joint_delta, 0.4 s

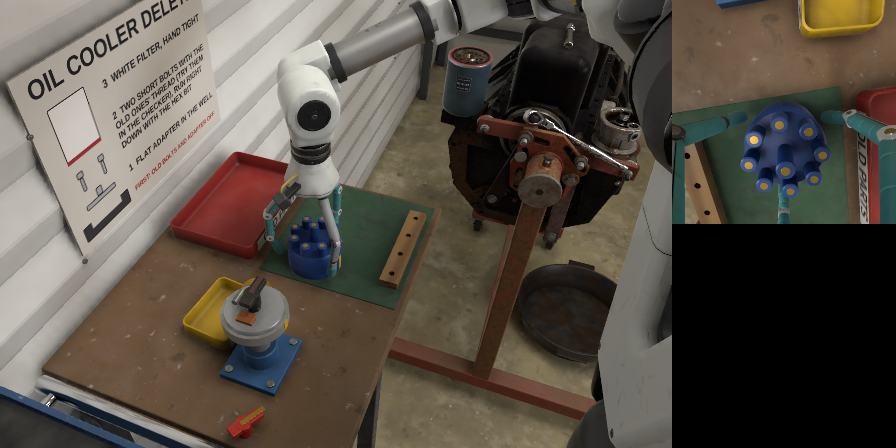R joints 42 74 -66 100 -107 70 -105, 401 -390 874, 0 0 -100, 67 -74 0, 105, tips 0 -59 199, 50 29 199, -51 30 199. Torso joints 504. Camera 211 274 1572, 16 -72 -68, -98 -22 0

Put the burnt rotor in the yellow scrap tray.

R538531531553533566529482t500511500i490495500m510494500
